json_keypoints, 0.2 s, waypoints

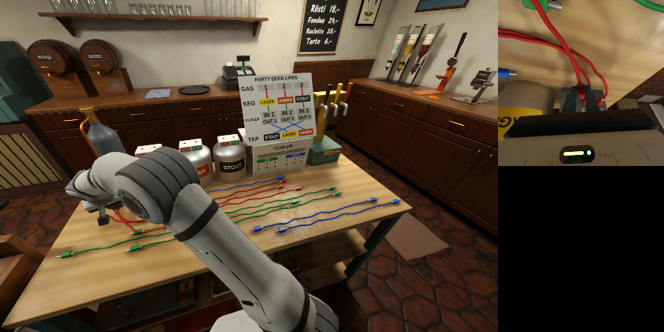R 572 513 871, 48 17 -86, -33 94 1, 15. Base. Camera 8 128 1397, 78 -20 -60, -24 -97 0
{"arm": {"points": [514.3, 492.6, 974.3, 577.4, 496.7, 870.8, 565.9, 529.6, 871.0]}, "base": [0.0, 0.0, 0.000]}

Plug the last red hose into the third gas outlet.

{"arm": {"points": [529.2, 497.8, 963.5, 591.5, 494.7, 860.5, 589.4, 514.6, 860.6]}, "base": [0.1, 0.0, 0.000]}
